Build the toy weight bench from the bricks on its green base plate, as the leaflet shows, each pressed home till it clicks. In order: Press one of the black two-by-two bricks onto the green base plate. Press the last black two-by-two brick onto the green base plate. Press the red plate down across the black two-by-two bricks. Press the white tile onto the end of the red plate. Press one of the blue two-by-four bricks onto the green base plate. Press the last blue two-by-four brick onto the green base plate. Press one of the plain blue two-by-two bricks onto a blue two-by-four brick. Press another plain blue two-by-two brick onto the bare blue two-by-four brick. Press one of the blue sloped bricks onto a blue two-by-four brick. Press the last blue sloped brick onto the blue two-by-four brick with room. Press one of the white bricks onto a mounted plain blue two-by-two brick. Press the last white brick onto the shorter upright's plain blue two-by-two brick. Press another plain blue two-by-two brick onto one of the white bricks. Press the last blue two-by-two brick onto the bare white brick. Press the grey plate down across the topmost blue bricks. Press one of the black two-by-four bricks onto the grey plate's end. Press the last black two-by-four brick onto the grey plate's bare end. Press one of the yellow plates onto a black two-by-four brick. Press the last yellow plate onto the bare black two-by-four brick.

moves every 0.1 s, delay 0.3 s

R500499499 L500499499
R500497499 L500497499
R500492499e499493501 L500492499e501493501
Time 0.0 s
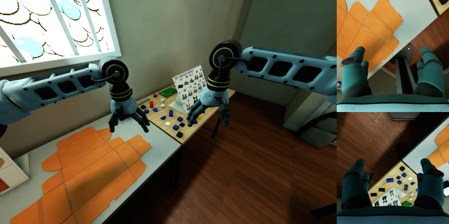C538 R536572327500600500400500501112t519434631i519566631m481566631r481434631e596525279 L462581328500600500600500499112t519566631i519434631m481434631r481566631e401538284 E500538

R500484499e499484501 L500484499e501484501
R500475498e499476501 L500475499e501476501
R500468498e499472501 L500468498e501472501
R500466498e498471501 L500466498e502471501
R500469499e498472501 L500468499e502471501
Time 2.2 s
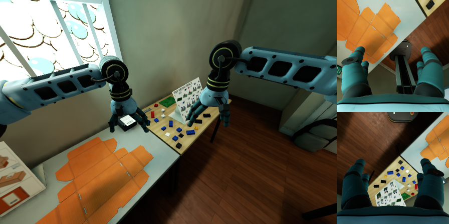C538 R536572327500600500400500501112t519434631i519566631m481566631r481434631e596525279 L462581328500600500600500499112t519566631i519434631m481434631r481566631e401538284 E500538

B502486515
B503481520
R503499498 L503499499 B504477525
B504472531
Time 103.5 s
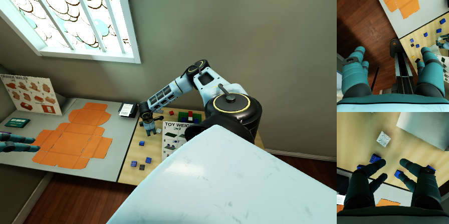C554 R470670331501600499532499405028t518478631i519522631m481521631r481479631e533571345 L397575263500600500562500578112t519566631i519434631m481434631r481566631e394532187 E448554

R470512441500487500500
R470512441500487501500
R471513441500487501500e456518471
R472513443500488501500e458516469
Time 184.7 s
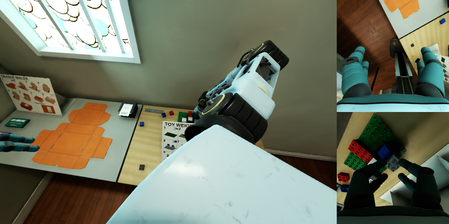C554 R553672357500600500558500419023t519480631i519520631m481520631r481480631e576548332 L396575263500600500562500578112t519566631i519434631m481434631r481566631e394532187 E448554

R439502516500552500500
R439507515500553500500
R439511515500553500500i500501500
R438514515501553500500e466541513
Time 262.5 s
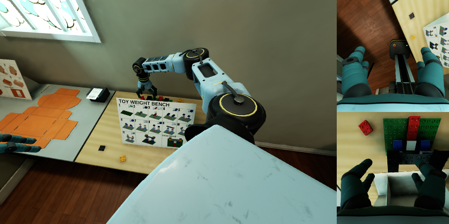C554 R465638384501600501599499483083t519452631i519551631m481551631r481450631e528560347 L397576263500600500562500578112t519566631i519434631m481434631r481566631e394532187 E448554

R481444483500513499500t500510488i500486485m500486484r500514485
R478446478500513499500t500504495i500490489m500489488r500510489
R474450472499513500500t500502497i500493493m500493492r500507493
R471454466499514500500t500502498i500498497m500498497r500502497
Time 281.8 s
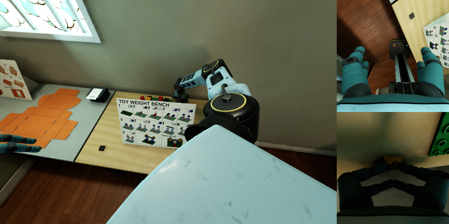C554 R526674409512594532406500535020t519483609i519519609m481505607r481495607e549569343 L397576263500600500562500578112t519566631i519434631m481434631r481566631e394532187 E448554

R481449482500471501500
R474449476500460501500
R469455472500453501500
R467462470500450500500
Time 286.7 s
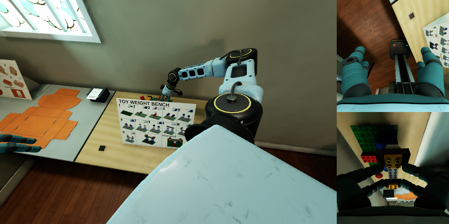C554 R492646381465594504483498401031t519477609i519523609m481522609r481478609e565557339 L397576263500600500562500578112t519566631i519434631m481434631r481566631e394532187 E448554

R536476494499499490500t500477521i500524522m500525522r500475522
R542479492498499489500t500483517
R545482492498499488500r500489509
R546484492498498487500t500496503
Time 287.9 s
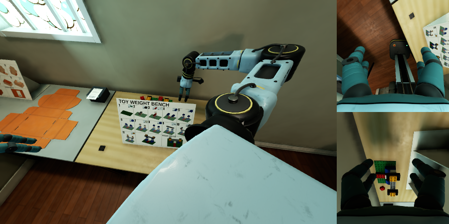C554 R526627376495600501486500401080t519452631i519548631m481548631r481452631e583548326 L397576263500600500562500578112t519566631i519434631m481434631r481566631e394532187 E448554

hold
R500499499
hold
hold
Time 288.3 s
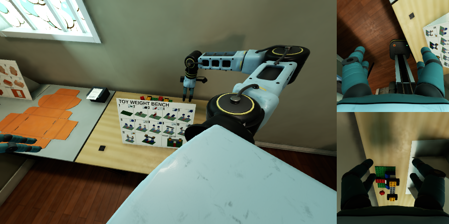C554 R530626375500600500487500401080t519452631i519548631m481548631r481452631e584548325 L396576263500600500562500578112t519566631i519434631m481434631r481566631e393532187 E448554

hold
hold
hold
hold
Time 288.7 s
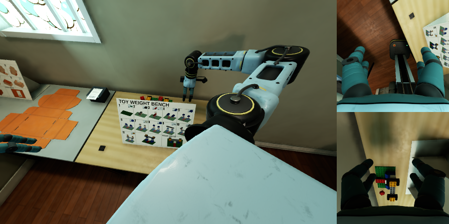C554 R530626375500600500487500401080t519452631i519548631m481548631r481452631e584548325 L397576263500600500562500578112t519566631i519434631m481434631r481566631e393532187 E448554

hold
hold
hold
hold
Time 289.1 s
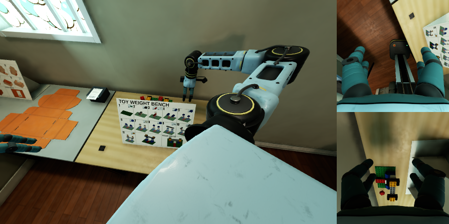C554 R530626375500600500487500401080t519452631i519548631m481548631r481452631e584548325 L396576263500600500562500578112t519566631i519434631m481434631r481566631e393532187 E448554

done
